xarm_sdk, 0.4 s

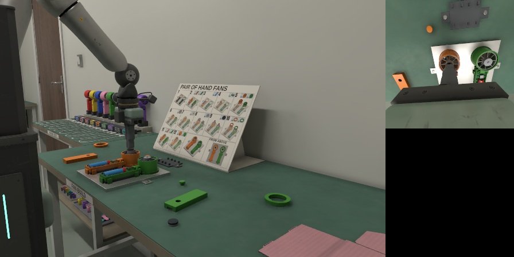R 42 -397 79, 0 0 -100, -100 0 0, 0. Base. Camera -834 81 304, 75 -64 -18, -65 -76 -1
arm.set_servo_cartesian([41.9, -397.1, 78.5, -180.0, 0.0, -90.3])
arm.set_gripper_position(0)
base.move(0.0, 0.0, 0.0)

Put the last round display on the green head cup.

arm.set_servo_cartesian([-11.5, -379.9, 100.9, -180.0, 0.0, -90.3])
arm.set_gripper_position(263)
base.move(-0.1, 0.0, 0.0)
